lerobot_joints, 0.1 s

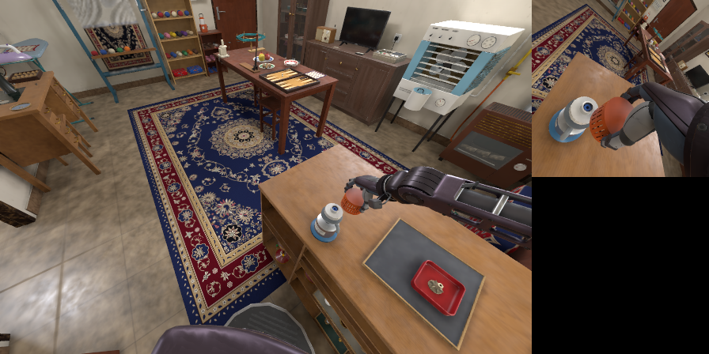R joints 94 53 -109 111 64 -43 37, 509 -135 215, 0 -1 -100, 84 54 -1, 61, tips 13 2 105, 20 76 106, 5 76 105, -8 34 48, -18 34 43. Torso joints 730. Base. Camera 125 23 669, 63 22 -75, 33 -95 0
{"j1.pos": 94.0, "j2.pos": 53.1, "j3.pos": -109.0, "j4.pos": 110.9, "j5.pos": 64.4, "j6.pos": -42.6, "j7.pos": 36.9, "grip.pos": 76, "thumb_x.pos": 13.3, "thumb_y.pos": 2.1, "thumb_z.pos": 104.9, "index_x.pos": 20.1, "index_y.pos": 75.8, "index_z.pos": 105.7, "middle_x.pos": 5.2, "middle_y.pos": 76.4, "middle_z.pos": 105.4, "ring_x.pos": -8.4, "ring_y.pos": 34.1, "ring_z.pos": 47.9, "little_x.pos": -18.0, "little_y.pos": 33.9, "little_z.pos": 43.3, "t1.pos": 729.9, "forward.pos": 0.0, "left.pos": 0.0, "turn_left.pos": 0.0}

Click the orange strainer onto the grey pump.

{"j1.pos": 93.1, "j2.pos": 49.7, "j3.pos": -108.2, "j4.pos": 112.3, "j5.pos": 63.8, "j6.pos": -42.8, "j7.pos": 36.7, "grip.pos": 58, "thumb_x.pos": 14.7, "thumb_y.pos": 25.1, "thumb_z.pos": 103.9, "index_x.pos": 19.1, "index_y.pos": 63.6, "index_z.pos": 105.5, "middle_x.pos": 5.2, "middle_y.pos": 64.1, "middle_z.pos": 104.2, "ring_x.pos": -8.8, "ring_y.pos": 33.5, "ring_z.pos": 48.6, "little_x.pos": -17.6, "little_y.pos": 34.0, "little_z.pos": 43.2, "t1.pos": 730.0, "forward.pos": 0.0, "left.pos": 0.0, "turn_left.pos": 0.0}
